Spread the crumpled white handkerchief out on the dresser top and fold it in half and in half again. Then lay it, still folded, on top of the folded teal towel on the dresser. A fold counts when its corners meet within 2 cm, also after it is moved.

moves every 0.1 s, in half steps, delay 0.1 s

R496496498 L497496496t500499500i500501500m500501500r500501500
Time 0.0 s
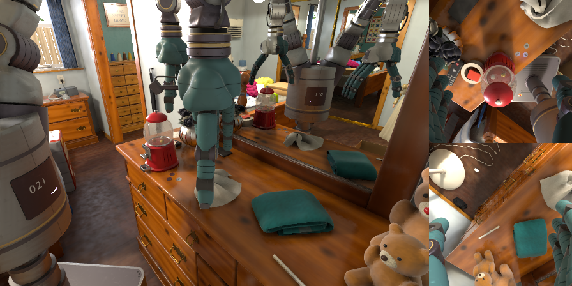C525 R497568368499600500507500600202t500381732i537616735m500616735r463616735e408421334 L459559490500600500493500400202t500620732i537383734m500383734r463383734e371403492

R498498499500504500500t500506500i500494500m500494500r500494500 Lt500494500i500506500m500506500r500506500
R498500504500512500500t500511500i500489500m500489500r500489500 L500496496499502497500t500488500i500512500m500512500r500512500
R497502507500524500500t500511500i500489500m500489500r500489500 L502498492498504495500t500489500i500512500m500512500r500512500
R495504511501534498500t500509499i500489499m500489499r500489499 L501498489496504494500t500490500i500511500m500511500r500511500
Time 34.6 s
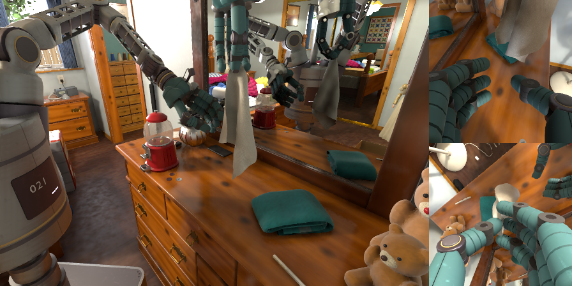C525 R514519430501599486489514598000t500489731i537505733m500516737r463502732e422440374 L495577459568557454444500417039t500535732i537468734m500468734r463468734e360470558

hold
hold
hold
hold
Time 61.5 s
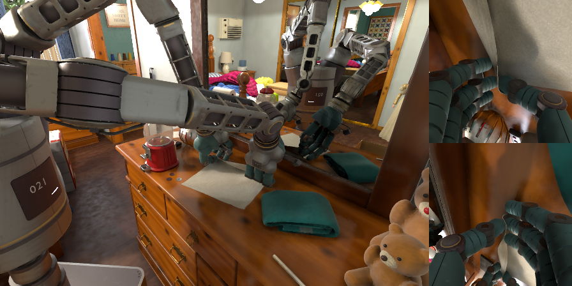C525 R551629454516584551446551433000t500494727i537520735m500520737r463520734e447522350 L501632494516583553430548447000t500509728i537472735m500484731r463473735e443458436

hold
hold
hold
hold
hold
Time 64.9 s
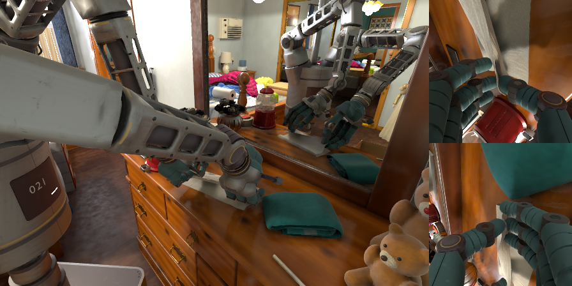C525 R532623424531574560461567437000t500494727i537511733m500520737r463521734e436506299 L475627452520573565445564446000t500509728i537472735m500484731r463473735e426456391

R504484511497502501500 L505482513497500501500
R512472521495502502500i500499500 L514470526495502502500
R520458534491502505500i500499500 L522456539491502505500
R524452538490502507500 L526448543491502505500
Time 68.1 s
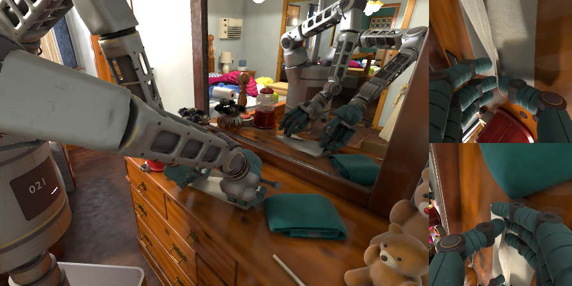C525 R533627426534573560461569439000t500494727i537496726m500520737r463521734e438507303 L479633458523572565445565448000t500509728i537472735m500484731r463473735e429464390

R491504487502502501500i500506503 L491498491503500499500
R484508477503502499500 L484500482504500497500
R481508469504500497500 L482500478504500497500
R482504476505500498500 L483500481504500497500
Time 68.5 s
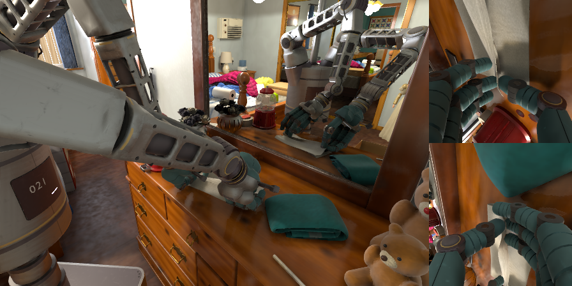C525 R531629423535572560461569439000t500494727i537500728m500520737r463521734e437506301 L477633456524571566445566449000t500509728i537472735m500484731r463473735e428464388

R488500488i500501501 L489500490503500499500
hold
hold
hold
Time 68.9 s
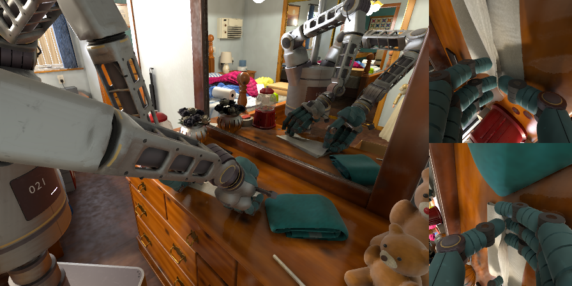C525 R530630420535571562461571441000t500494727i537502729m500520737r463521734e435508296 L476633454524569568446568450000t500509728i537472735m500484731r463473735e426466384

hold
hold
R502478505497500501500 L502482510499502502500
R507460514496502503500 L509462519496504503500
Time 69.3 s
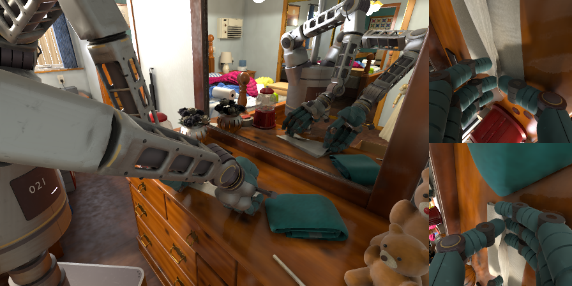C525 R530629420535571561461571441000t500494727i537502729m500520737r463521734e435509296 L476633454524570567445567450000t500509728i537472735m500484731r463473735e427465384

R510440525494504504500 L516438532494506504500
R512430530491504505500 L519426540491506505500
R516422532491504505500 L522420541490508507500
R519422531491506505500 L524420542491508505500e493418590
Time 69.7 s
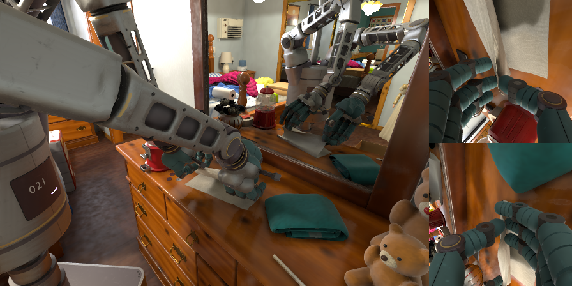C525 R533617425534574558457567439000t500494727i537502729m500520737r463521734e437497302 L480620460525574562441563449000t500509728i537472735m500484731r463473735e425453393

R521422530491506505500e512452550 L527420541494508504500e491424591
R522422533493506506500e511462547 L531422543494508504500e487432589
R527424532496506505500e511472547 L537422544496508505500
R531424532496506505500e509478546 L541424548496508503500
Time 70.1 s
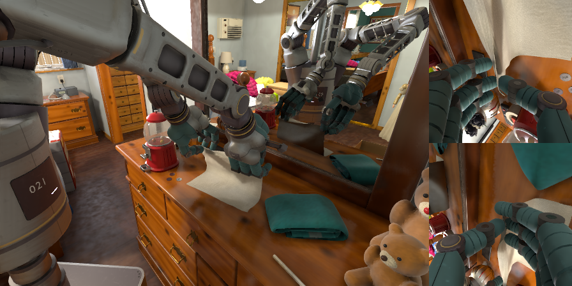C525 R539599432533579551451561438000t500494727i537502729m500520737r463521734e439482314 L487601470527579555434557451000t500509728i537472735m500484731r463473735e420430417

R536426532496506503500e511486547 L546426548496508500500
R536426532498506504500e512490550 L547426546496508500500
R534428531498508504500 L547426546497508501500
R534426531499508502500 L547428546497508501500
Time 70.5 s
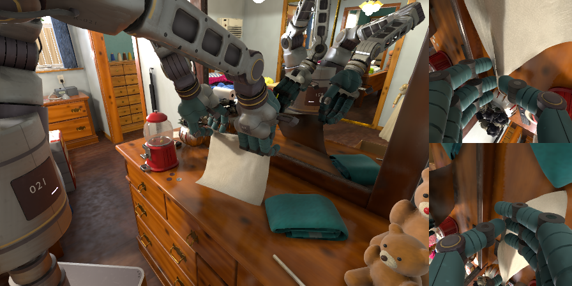C525 R546586438532581549446558439000t500494727i537502729m500520737r463521734e440479321 L497588479529581551430554453000t500509728i537472735m500484731r463473735e416422431

R537428530498508499500 L548430543496510498500
R536432526498508499500 L549432541496512498500
R535436523500510500500 L549434541499512497500
R534440518500512500500 L551440537497512496500
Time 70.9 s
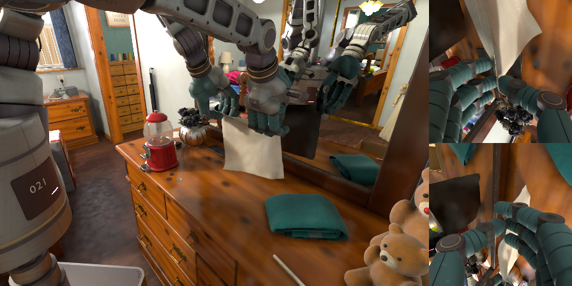C525 R554572444533583545442556441000t500494727i537502729m500520737r463521734e441475332 L508574488532583546426552457000t500509728i537472735m500484731r463473735e410415448

R523458507501512498500 L537460524497512496500
R510482493500510496500 L518482508500510496500
R488514474 L492512483
R469534459 L469534461502502496500
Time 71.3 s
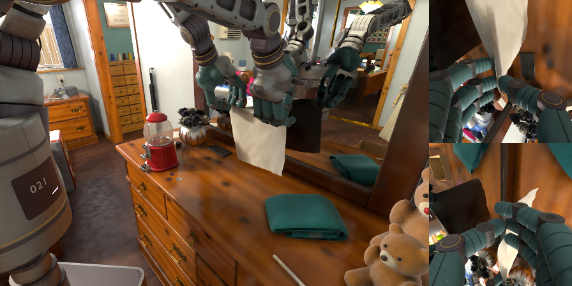C525 R558566446537583542438555445000t500494727i537501729m500520737r463521734e441473338 L515567493537583541424553462000t500509728i537472735m500484731r463472735e406413457

R455544450504500497500 L455546450
R449542449 L448544451502500496500
R444542449504498497500 L443542451503500495500
R443544451 L441542452e515516430
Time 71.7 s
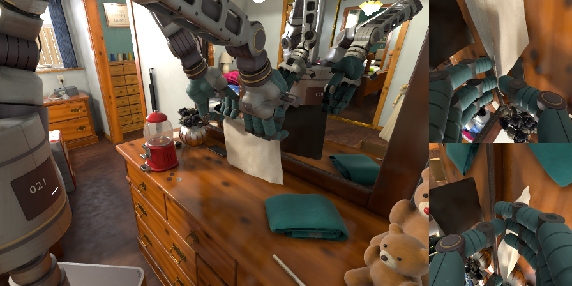C525 R548577435539581544439558447000t500494727i537501729m500520737r463521734e437467323 L505579482540582542426555463000t500509728i537472735m500484731r463472735e408414442

R442546450503498499500 L441546452504502497500e518520442
R443548451503500499500 L444550454
R443552451503500499500e487492467 L444554454502500496500
R446554455501498498500e490494475 L443552456502500496500
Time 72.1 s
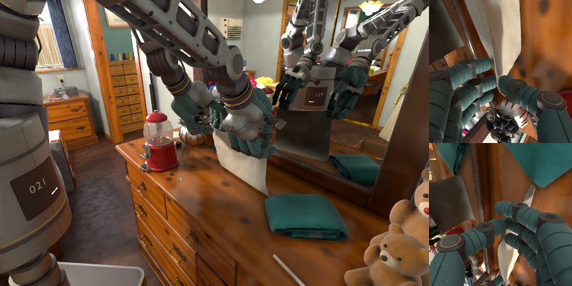C525 R538586426541579546440561448000t500494727i537501729m500520737r463521734e433463316 L495588473542580543427558465000t500509728i537472735m500484731r463472735e410417433

R444556454501498498500e491494482 L443554458501500498500
R443556456e493488497 L445554457501500498500
R446552459501500498500e496476522 L448552460501500498500
R450548465501498498500e500468551 L451548464501500498500
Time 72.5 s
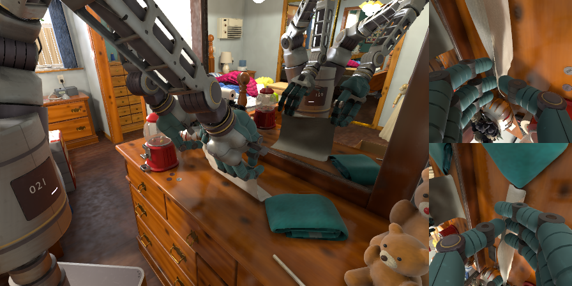C525 R527598416543577548442564450000t500494727i537501729m500520737r463521734e430457315 L483600463545577545429561466000t500509728i537472735m500484731r463472735e416424427

R442554464501498498500e501468569 L450548465501500498500e537546482
R434566452501502498500e504474572 L449550463501500498500e547552504
R446558446500502496500e508490559 L450552461501502498500e553558518
R449550458501500498500e512510526 L452550460499502497500e554566525
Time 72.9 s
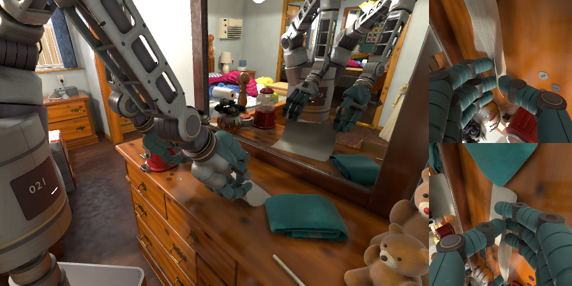C525 R517609407545574550444567451000t500494727i537501729m500520737r463520734e429449328 L473611455547575546430564467000t500509728i537472735m500484731r463472735e424433422

R451550459500500500500e514520513 L452550460500502496500e555572528
R452550460501500498500e514526502 L453548463500504496500e556580526
R455546464501500498500 L454548465499504497500e552582522
R456542466501500498500 L456544466499502497500e553588534
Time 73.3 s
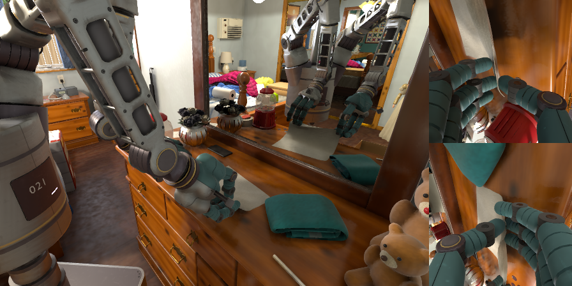C525 R507620398546572551446569452000t500494727i537501729m500520737r463521734e431452332 L463622446551573546432567469000t500509728i537472735m500484731r463472735e436449425

R461536471501500498500 L461540471499502497500e549590545
R469526477501500498500 L467534476499502497500e542586546
R474522481 L472528480e531576541
R479516484501500498500 L475524482501500498500e527566528
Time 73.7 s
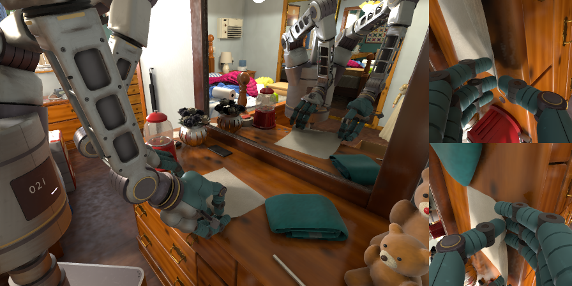C525 R500627392548571552447571453000t500494727i537501729m500520737r463520734e434457330 L456630439553571546434569470000t500509728i537472735m500484731r463472735e446467431

R484510488 L483516490e517546519
L493506497
hold
L498498504t500485492
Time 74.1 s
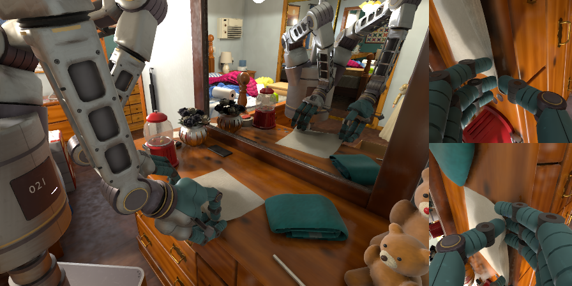C525 R497630390548570553447571454000t500494727i537501729m500520737r463520734e435460328 L453633437553570547434569470000t500509728i537472735m500484731r463472735e449477434

Rt500498501i500508504m500495498r500495501 Lt500490495i500505500m500506499r500505500
R497496501499500502500t500479505i500519505m500500497r500500501 Lt500524504i500501500m500488504r500501500
Rt500470506i500523505m500506497r500506500 L496494500t500532504i500495500m500480504r500495500
R496494498t500463504i500523502m500515497r500513499 L495494497t500537505i500490500m500475504r500490500
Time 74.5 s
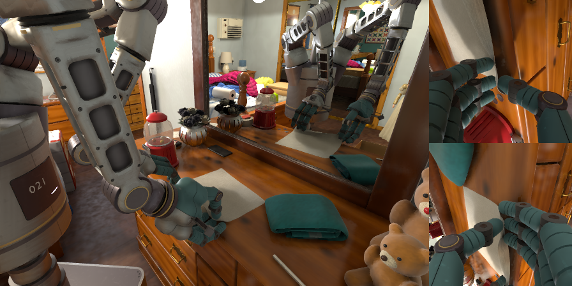C525 R497630390548571552447571453005t500485730i537513733m500518735r463519735e435459328 L453633437553570547434569470005t500512727i537474735m500479733r463475735e449477435

R495492497t500477502i500520501m500518500r500517500 L491498496t500541505i500492500m500488501
Rt500490500i500514500r500513500 L493502497t500540506m500498500
R498494499t500499499r500508500 L491504496t500540506m500504499
R498494499 Lt500539507
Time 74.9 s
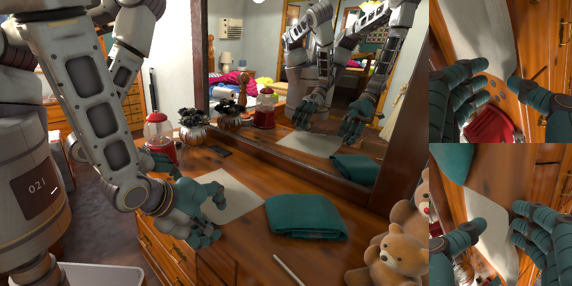C525 R497629389548571552447571453050t500458733i537536735m500536734r463536735e434459328 L453630437554570547435570470038t500528726i537465735m500463735r463465735e449475435

R496492498 L489508495t500539507
R488488492 L490492493t500495502e503508504
R478480485 L477480483t500479500e503504508
R469474477 L469474477t500476499e502506505
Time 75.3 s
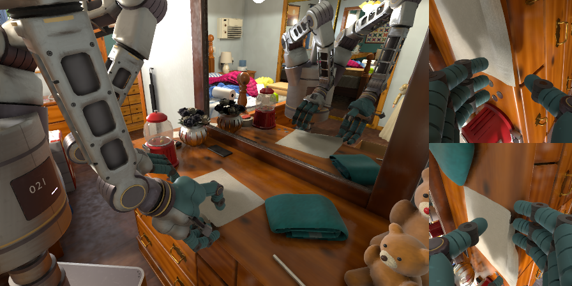C525 R495627387548571552447571453050t500459732i537537735m500537734r463538735e433456326 L450630435553571546434569470060t500553734i537465735m500465735r463465735e449476435

R464474472 L467472471t500484498e504510506
R470476475 L468476474496498498500e511536538
R475482482 L474482479494492495500e523576584
R483486490 L482486487491488491500e524608613
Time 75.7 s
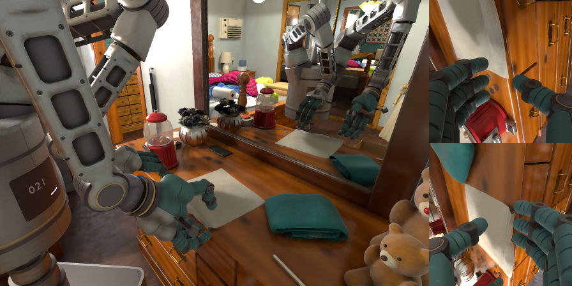C525 R488622382548571552447571453050t500459732i537537735m500537734r463538735e429451323 L443625429553571546436569467045t500538732i537465735m500465735r463465735e451483444

R489492495 L489492495487484490500e514624621
R495494497 L494496499486484487500e503632616
R496494498 L496496500485484484500e492632607
L496494498485484484500e481630593
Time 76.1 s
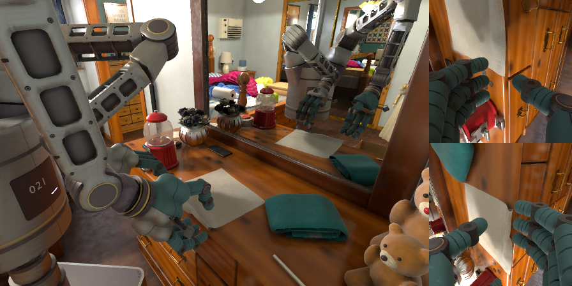C525 R487621381548571552447571453050t500459732i537537735m500537734r463538735e428450322 L442624428551573546444569454045t500538732i537465735m500465735r463465735e453502464

R494496499 L498496499484484486500e475610581
hold
R496496498 L499498502498498495500
R497496496
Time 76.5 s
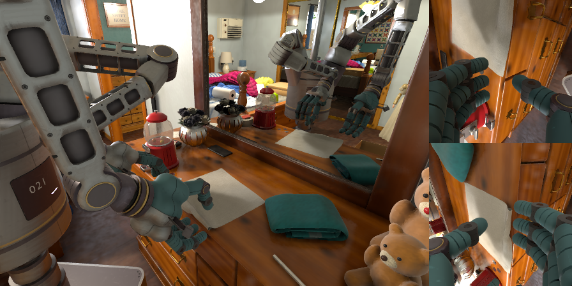C525 R487621381548571552447571453050t500459732i537537735m500537734r463538735e428450321 L442623428551574544452567443045t500538732i537465735m500465735r463465735e449523480

hold
R497496501
L500496500
hold
hold
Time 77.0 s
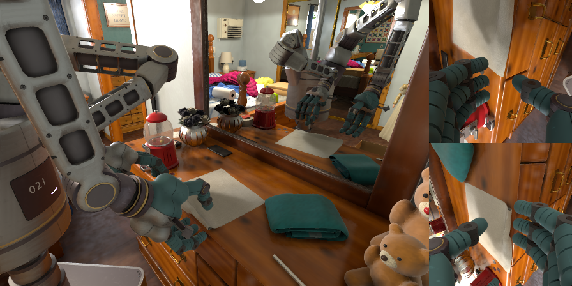C525 R487621380548571552447571453050t500459732i537537735m500537734r463538735e428449321 L442623428552573545453568444045t500538732i537465735m500465735r463465735e449523479

L498496499
R496496500
hold
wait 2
R506494520497500501500 L497496501503506504500t500503500i500497500m500497500r500497500
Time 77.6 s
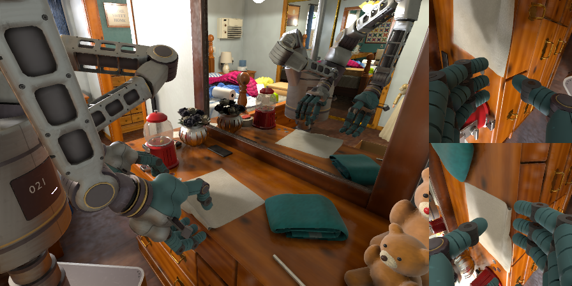C525 R486621380548571552447571453050t500459732i537537735m500537734r463538735e428449321 L442623427552573545453568444045t500538732i537465735m500465735r463465735e449523479

R515490543494500504500 L497494501507512508500
R524486567489502508500 L497492501512520512500e511444476
R529484580487504509500 L496492500516526518500t500501500e515414467
R531482590484504510500 L496486498521534525500e513388458
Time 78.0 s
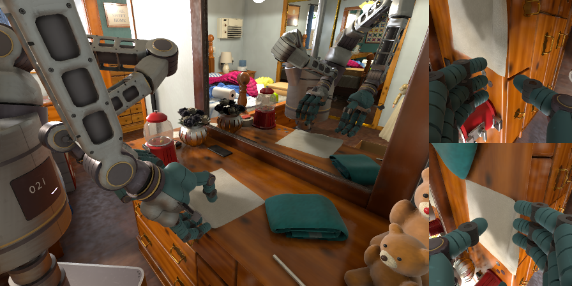C525 R490619390545575549444566451050t500459732i537538735m500537734r463538735e428447328 L442623427552573544443568455050t500540732i537462735m500462735r463462735e450517477

R534480593484504510500 L496486500525540532500e506398469
R534480593484504510500 L494484499528546535500
R534480593484504510500 L496484500530548536500
R534488589484504510500 L496486498530550536500
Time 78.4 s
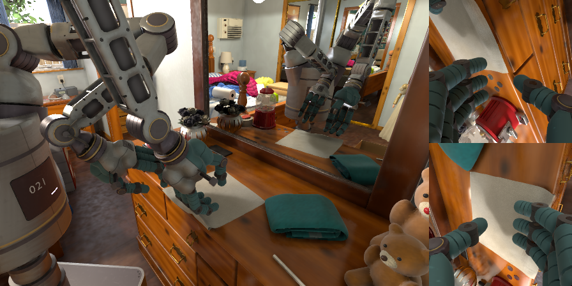C525 R498617410539583539437555445050t500459732i537538735m500537734r463538735e427442348 L441620427550576542419558491050t500541732i537462735m500462735r463462735e452498468

R531498585484504510500 L497488496530550536500
R528520573485502508500 L496488498530550536500e492452494
R523538559487500509500 L498488499530550534500e493458492
R515548538492500507500 L498490499530550534500e493462488
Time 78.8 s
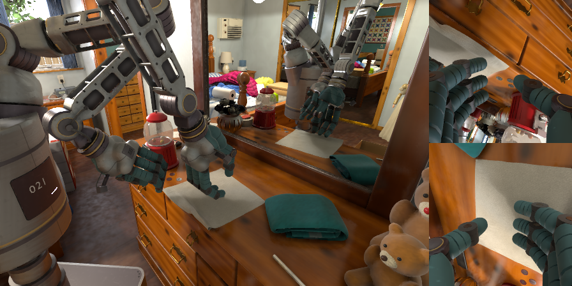C525 R504620427531591528432542440050t500459732i537538735m500537734r463538735e428445364 L441619427546578542412532536050t500541732i537462735m500462735r463462735e451485464

R508546521496502503500 L499490497531550532500e494464480
R503540508 L497490496531552532500e494468480
R497530501501500498500 L496490498529552531500e492470479
R487518485 L496492498529552531500e493474477
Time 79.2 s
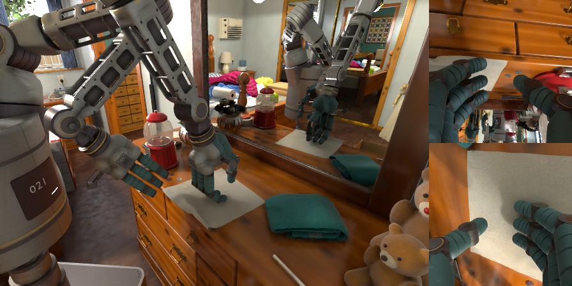C525 R506630432528593524430537439050t500459732i537538735m500537734r463538735e433455370 L441617427543579544431498572050t500541732i537462735m500462735r463462735e449477460

R477506474 L499494497530552530500e496478476
R472498471 L499496497530552530500
R473498477 L499496497531552532500
R485498484 L499496497531552532500e496484476
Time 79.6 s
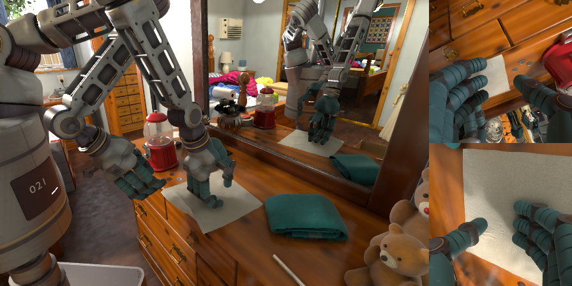C525 R502631427528593525430538439050t500459732i537537734m500537734r463537734e432454371 L441617427542579545468466589050t500541732i537462735m500462735r463462735e448472454

L499496497530552530500
L496498498530552530500
R496498498500500500500i500502500 L496498498529552531500
L498498499528548529500e498494481
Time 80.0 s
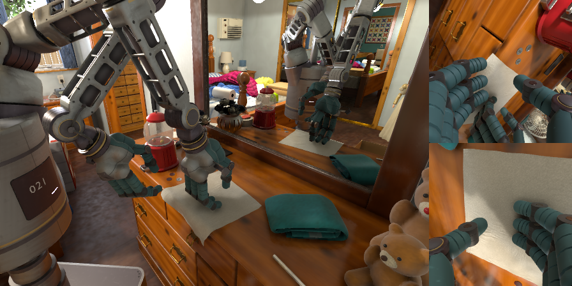C525 R501631426528593525430537439050t500459732i537537734m500537734r463537734e432453371 L441617427542578547515443581050t500541732i537462735m500462735r463462735e447468447

Ri500502501m500501501 L498498499526544525500
Ri500502501 L498498499521538521500
L498498499517530517500
L498498499512520512500
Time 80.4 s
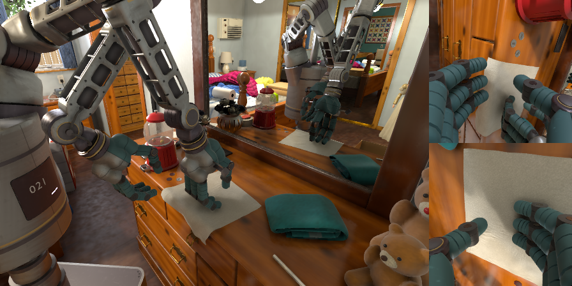C525 R501631426528593525430538439050t500459732i537537734m500537735r463537734e432453371 L441617427543576548549436559050t500541732i537462735m500462735r463462735e446466442

L498498499509514509500
hold
hold
Rm500502500
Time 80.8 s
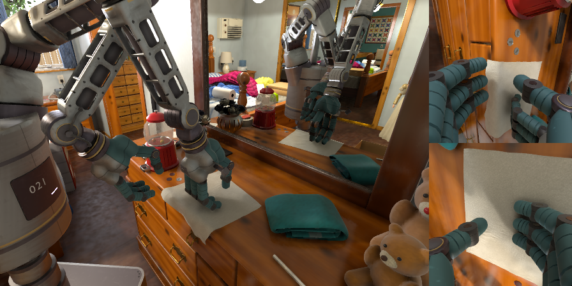C525 R501631426528593525430538439050t500459732i537537734m500537735r463537734e432453371 L441617427543576549558435550050t500541732i537462735m500462735r463462735e446465440

Ri500503501
L498496499500500500500
hold
hold
R501500512500492500500t500497500i500506501m500505500r500503500 Lt500503500i500497500m500497500r500497500
